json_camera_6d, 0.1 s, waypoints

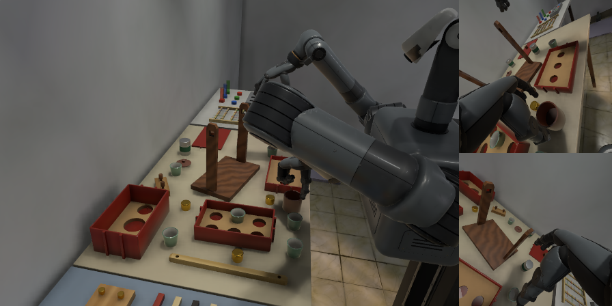R 158 -198 1192, -4 89 46, -98 -12 15, 96, tips 17 -13 122, 29 106 124, 6 107 125, -18 107 121. L 192 106 1016, -4 89 46, 58 40 -71, 47, tips 17 -3 123, 27 -89 125, 6 -44 74, -13 -40 66. Base. Camera 636, 4 -89 -46
{"right": {"position": [0.158, -0.198, 1.192], "rotation": [-0.184, 0.446, -0.876, -0.982, -0.118, 0.147], "gripper": 0.096, "thumb": [0.017, -0.013, 0.122], "index": [0.029, 0.106, 0.124], "middle": [0.006, 0.107, 0.125], "ring": [-0.018, 0.107, 0.121]}, "left": {"position": [0.192, 0.106, 1.016], "rotation": [0.817, -0.231, 0.529, 0.575, 0.397, -0.715], "gripper": 0.047, "thumb": [0.017, -0.003, 0.123], "index": [0.027, -0.089, 0.125], "middle": [0.006, -0.044, 0.074], "ring": [-0.013, -0.040, 0.066]}, "base": [0.000, 0.000, 0.000]}

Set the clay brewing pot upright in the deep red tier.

{"right": {"position": [0.158, -0.198, 1.192], "rotation": [-0.184, 0.446, -0.876, -0.982, -0.118, 0.147], "gripper": 0.096, "thumb": [0.017, -0.013, 0.122], "index": [0.029, 0.106, 0.124], "middle": [0.006, 0.107, 0.125], "ring": [-0.018, 0.107, 0.121]}, "left": {"position": [0.195, 0.112, 1.022], "rotation": [0.825, -0.237, 0.513, 0.564, 0.401, -0.722], "gripper": 0.047, "thumb": [0.017, -0.003, 0.123], "index": [0.027, -0.089, 0.125], "middle": [0.006, -0.044, 0.074], "ring": [-0.013, -0.040, 0.066]}, "base": [0.000, 0.000, 0.000]}
